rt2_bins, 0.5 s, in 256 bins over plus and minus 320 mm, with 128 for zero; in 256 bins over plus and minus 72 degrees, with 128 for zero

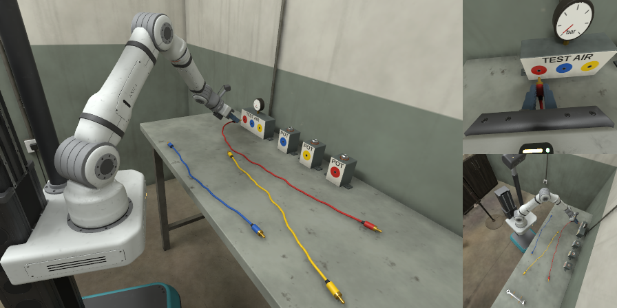R 582 491 53, 74 22 -64, 29 -96 0, 14. Base. Camera 242 -630 494, 25 85 -47, 97 -26 5

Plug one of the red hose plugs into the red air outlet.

0 136 130 129 128 129 127 255 128 128 128
